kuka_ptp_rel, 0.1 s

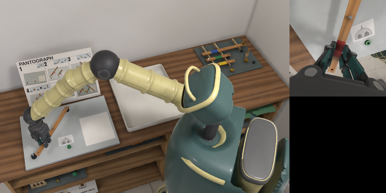R joints 125 -14 14 79 -6 -44 112, 836 59 84, 0 0 -100, -100 -3 0, 21. Torso joints 588. Base. Camera 68 665 1497, 21 -59 -78, -94 -35 1

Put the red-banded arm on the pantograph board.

PTP_REL {A1 -0.26, A2 -0.09, A3 -0.06, A4 -0.26, A5 0.03, A6 0.02, A7 0.00}
GRIP(10.0)
